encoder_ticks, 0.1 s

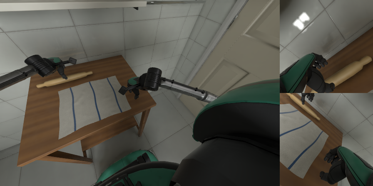R joints 20 57 -29 138 27 -82 54, 419 -191 52, -1 0 -100, 100 0 -1, 36, tips 15 22 124, 21 72 125, 4 73 125, -12 73 122, -28 75 109. L joints 85 28 -90 72 29 -49 69, 724 109 68, 29 1 -96, -96 0 -29, 62, tips 15 -9 124, 21 -85 126, 4 -86 125, -12 -86 122, -27 -88 110. Torso joints 215. Base. Camera 139 -40 476, 51 -35 -79, -48 -87 8
2270,2696,1718,3617,2351,1118,2661,36,15,22,124,21,72,125,4,73,125,-12,73,122,-28,75,109,3015,2364,1028,2872,2383,1487,2834,62,15,-9,124,21,-85,126,4,-86,125,-12,-86,122,-27,-88,110,215,0,0,2048

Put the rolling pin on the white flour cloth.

2270,2696,1718,3617,2351,1118,2661,36,15,22,124,21,72,125,4,73,125,-12,73,122,-28,75,109,2993,2354,1027,2851,2360,1505,2847,62,15,-9,124,21,-86,125,4,-86,125,-12,-86,122,-27,-88,110,215,0,0,2048
